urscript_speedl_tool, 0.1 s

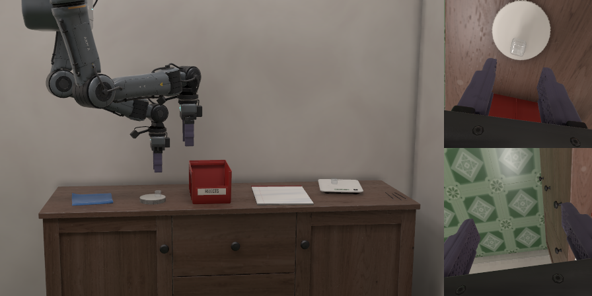R -111 305 2006, 0 100 0, -13 0 99, 94. L -242 451 2273, 0 100 -1, -17 1 99, 48. Base. Camera 1380, 0 16 99, 100 0 0

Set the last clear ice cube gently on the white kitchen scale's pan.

speedl(in_tool([0.000, 0.000, 0.000, 0.00, 0.00, 0.00]), a=5) # right
rq_move(0) # right
speedl(in_tool([0.001, 0.000, 0.109, 0.00, 0.00, 0.00]), a=5) # left
rq_move(124) # left
set_base([0.000, 0.000, 0.00])
